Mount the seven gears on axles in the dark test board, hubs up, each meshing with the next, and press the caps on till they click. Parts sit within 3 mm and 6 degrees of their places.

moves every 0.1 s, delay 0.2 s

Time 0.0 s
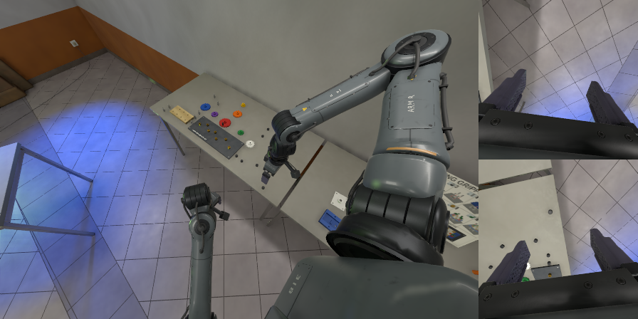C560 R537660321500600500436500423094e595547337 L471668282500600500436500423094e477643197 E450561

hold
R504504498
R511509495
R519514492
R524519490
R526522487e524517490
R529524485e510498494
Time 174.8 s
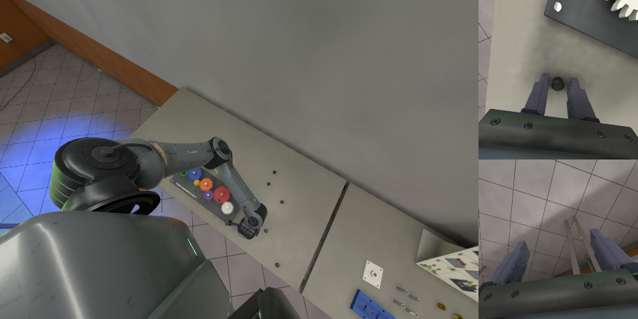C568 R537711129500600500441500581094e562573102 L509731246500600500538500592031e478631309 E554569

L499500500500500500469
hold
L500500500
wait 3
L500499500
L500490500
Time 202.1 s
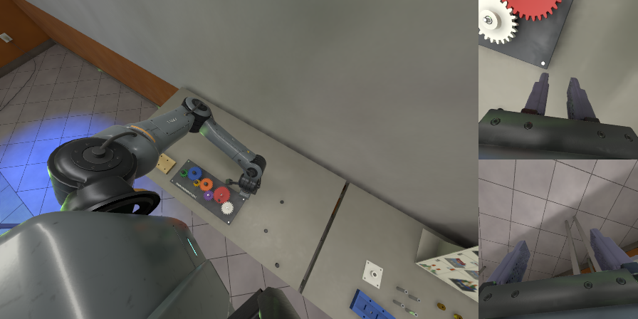C568 R537711129500600500441500581094e562573102 L515711288500600500538500592031e465615335 E554569

L550500490
L549500489
L549501489
L550504489
L545512490
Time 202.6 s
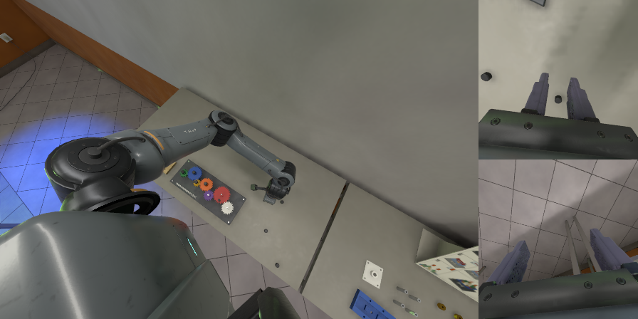C568 R537711129500600500441500581094e562573102 L543711282500600500538500592031e487614321 E554569

L536523492
L524529495
L511526498
L502518500
L500508501
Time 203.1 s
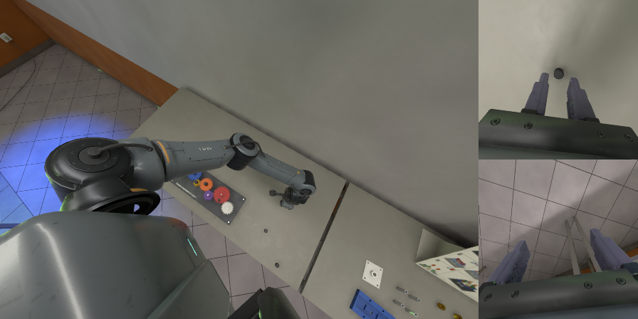C568 R537711129500600500441500581094e562573102 L560724278499600500538501592031e501616301 E554569

hold
hold
hold
L499507500
L499514500
L499515500
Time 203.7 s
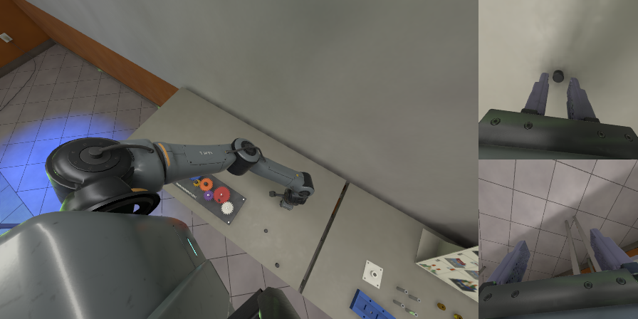C568 R537711129500600500441500581094e562573102 L560726278500600500538500592031e501617299 E554569

L500513500
hold
L500502500
hold
L500500500500500500469
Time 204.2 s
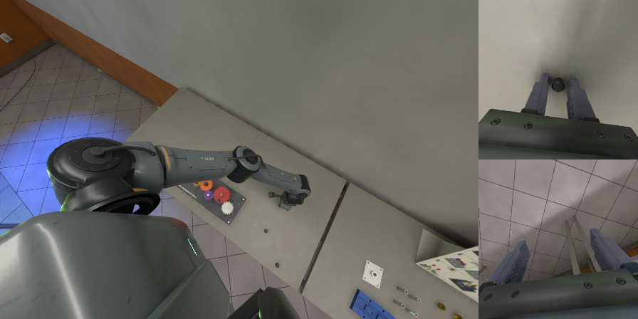C568 R537711129500600500441500581094e562573102 L560731278500600500538500592031e502619294 E554569

L500500500
L500500500
hold
hold
hold
L500498500
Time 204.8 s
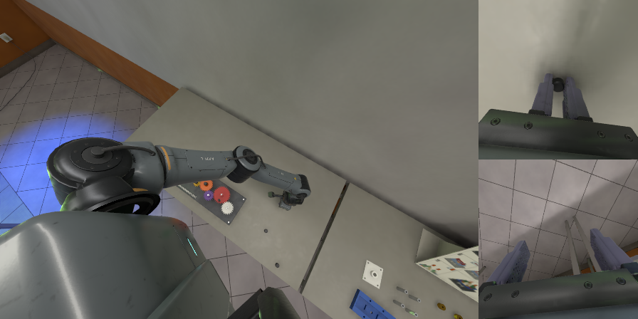C568 R537711129500600500441500581094e562573102 L560731278500600500538500592018e502619294 E554569

L499489500
L498479501
L492467502e493489533
L483460502e487487541
L468467503
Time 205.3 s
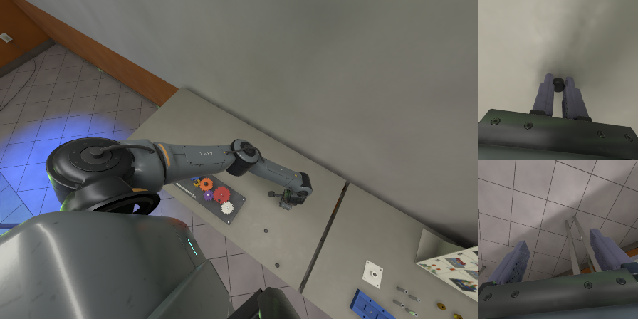C568 R537711129500600500441500581094e562573102 L557720278501600500538500592018e499616304 E554569

L456478503
L449489503
L448497503
L447500503
L447500503
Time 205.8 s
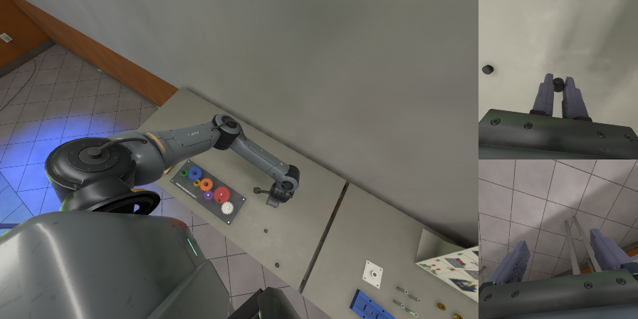C568 R537711129500600500441500581094e562573102 L535711280500600500538500592018e482616324 E554569

L446501503e464500521
L447501504e465498519
L448500504e463497517
L447500504
L447501503
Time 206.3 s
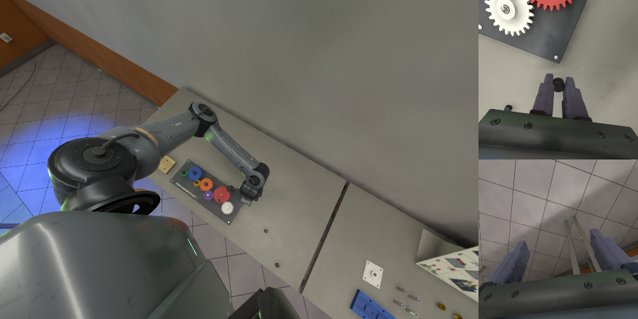C568 R537711129500600500441500581094e562573102 L505711282500600500538500592018e461615336 E554569

L448500503
L448500504
L448500504
L450500503
L456501503e462483506
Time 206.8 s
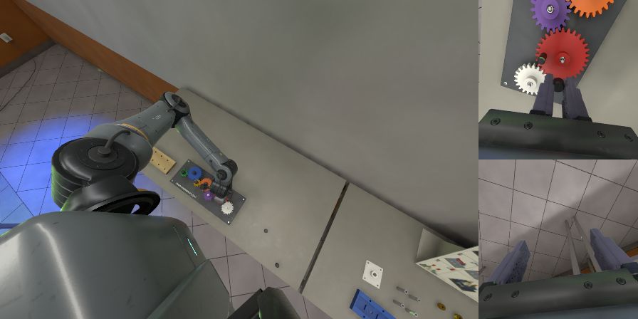C568 R537711129500600500441500581094e562573102 L476711284500600500538500592018e436611342 E554569

L467502502
L478502502
L489504501
L497505500
L501504500
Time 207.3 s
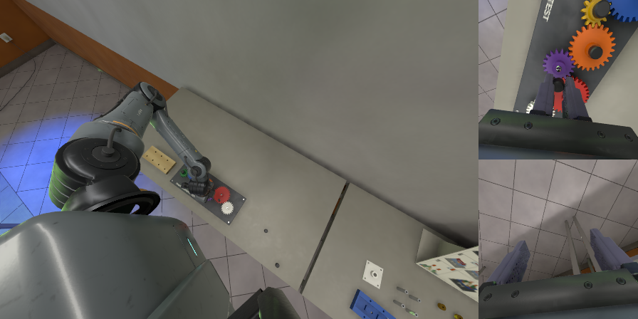C568 R537711129500600500441500581094e562573102 L459712285500600500538500592018e421605343 E554569

hold
hold
hold
L499500500
L497501501
L495502502
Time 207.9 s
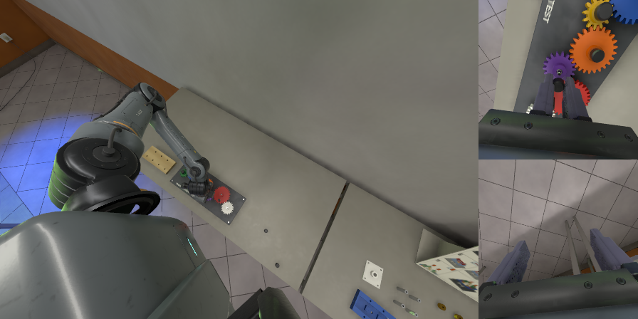C568 R537711129500600500441500581094e562573102 L459713285500600500538500592018e421605343 E554569

L494502503
L496502502
L498504500
L500505500
L500505500
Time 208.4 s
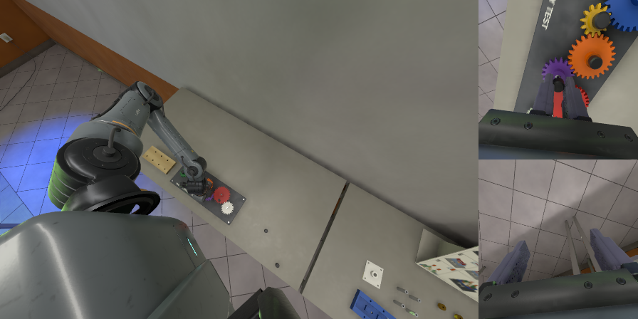C568 R537711129500600500441500581094e562573102 L457715286500600500538500592018e420604343 E554569

L500505500
L500505500
L500505500
L499505500
L500505500
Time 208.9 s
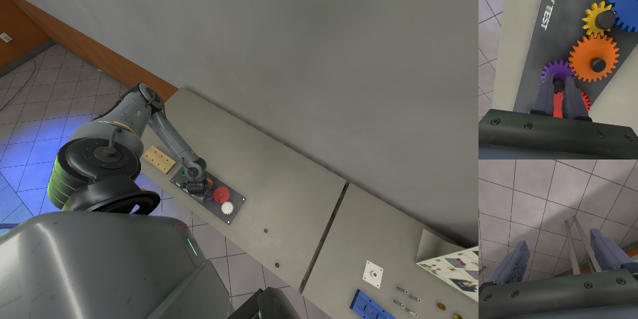C568 R537711129500600500441500581094e562573102 L457717286500600500538500592018e420606342 E554569

L500505500
L500506500
hold
L499504500
L499502500
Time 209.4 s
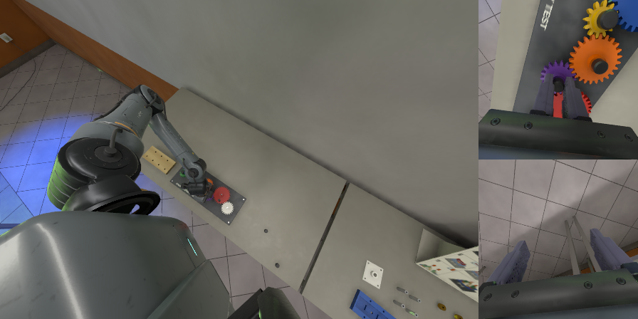C568 R537711129500600500441500581094e562573102 L457719286500600500538500592018e420606342 E554569

L499500500
hold
hold
L499500500500500501513
hold
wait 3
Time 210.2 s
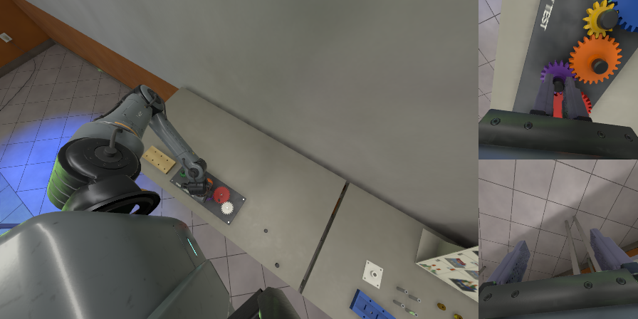C568 R537711129500600500441500581094e562573102 L457718286500600500538500592018e420606342 E554569

hold
L501497500
L501489500
L500483500
L500482500
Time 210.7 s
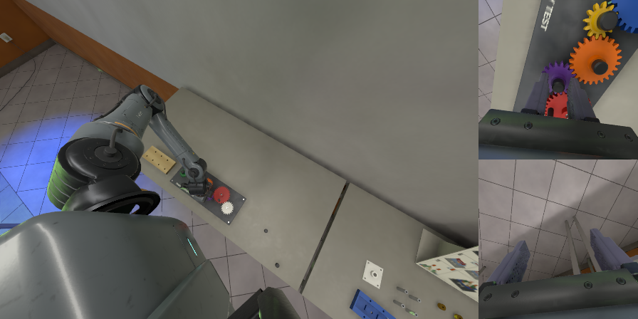C568 R537711129500600500441500581094e562573102 L457717286499600500538501592031e420605343 E554569

L501486500
hold
L499499500
L499500500
hold
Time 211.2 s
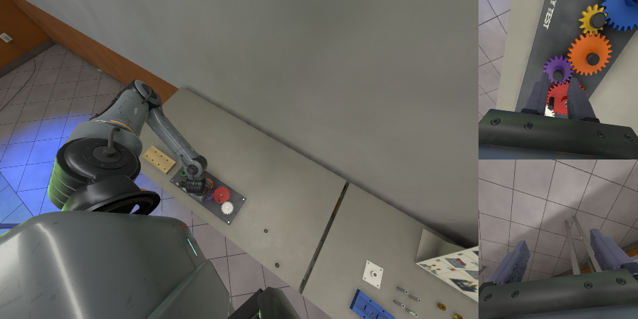C568 R537711129500600500441500581094e562573102 L457710286499600500538500592031e419603344 E554569

B499499497
B495496487
B489492471
B483489455
B478486444
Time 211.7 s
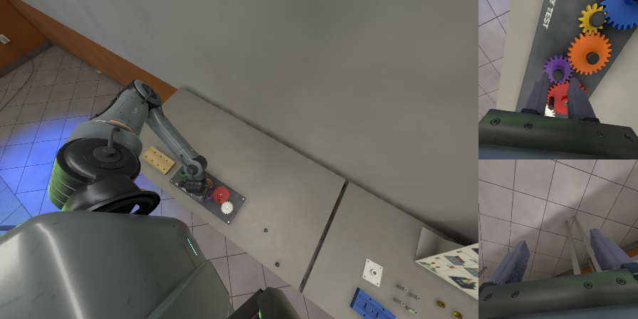C568 R535711126500600500443500582094e557573096 L458710285499600500540500592031e422603343 E554569

B476484437
B475483436
B476484439
B480486448
B485490460
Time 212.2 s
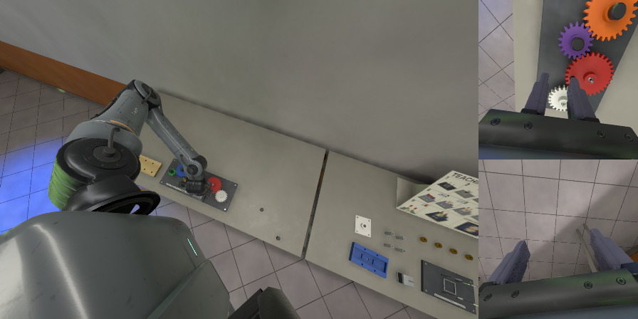C569 R531706121500600500445500584094e552568090 L460706282499600500543500590031e427598341 E554569

B491494476
hold
hold
hold
hold
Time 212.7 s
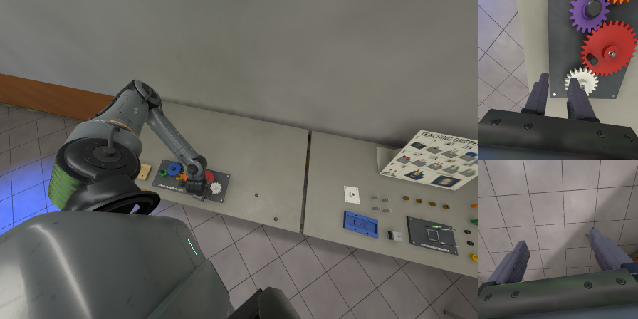C569 R533711127500600500441500581094e559573101 L453711284499600500538500592031e415603342 E554569

hold
hold
L509501500
L520502500
L533503500
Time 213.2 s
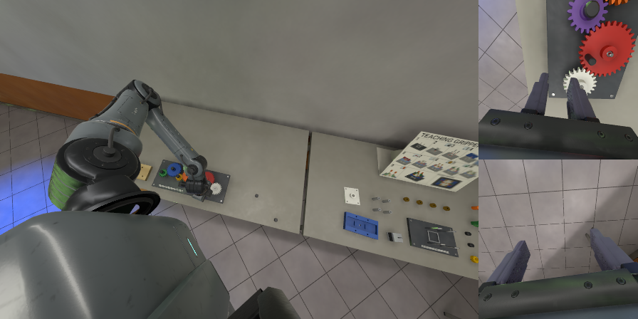C569 R533711127500600500441500581094e558573100 L454711284499600500538501592031e416604342 E554569

L541504501
L546505501
L548505500
L549505500e542511493
L549505501e541508492
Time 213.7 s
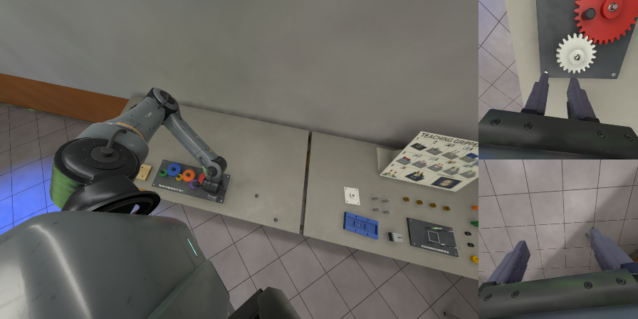C569 R533711127500600500441500581094e558573100 L477713284499600500538500592031e435613339 E554569

L548504501e538508490
L548504500e537507488
L548506500e536506487
L548507500e535505485
L543511500e531505483
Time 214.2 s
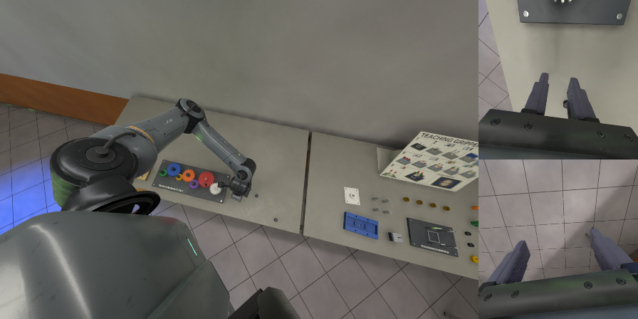C569 R533711127500600500441500581094e558573100 L502716284499600500538501592031e457617333 E554569

L537516501501500499500e526505483
L523518500
L509516500
L501510501
hold
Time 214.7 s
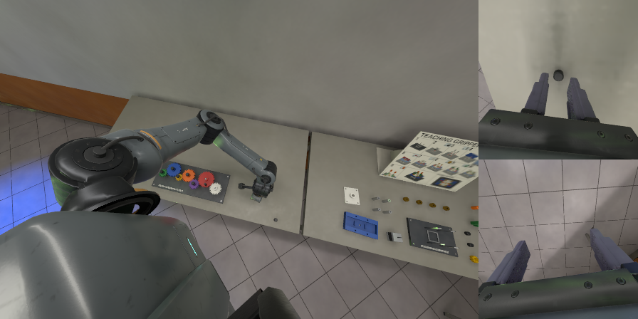C569 R533711127500600500441500581094e558573100 L521724285500600500538500592031e469620325 E554569

hold
hold
L500506499
L500513499499500500500
L500514499
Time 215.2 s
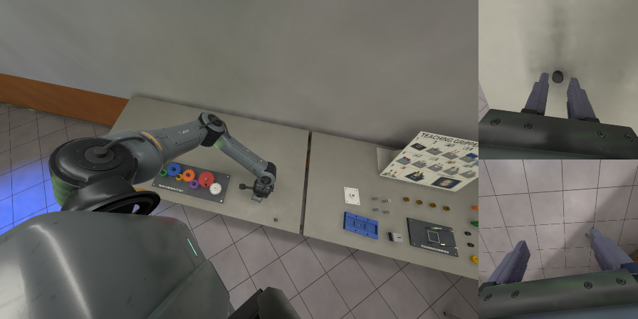C569 R533711127500600500441500581094e558573100 L521726285500600501538500592031e469621324 E554569

L500512500
L500507500
hold
hold
L500500500500500500469
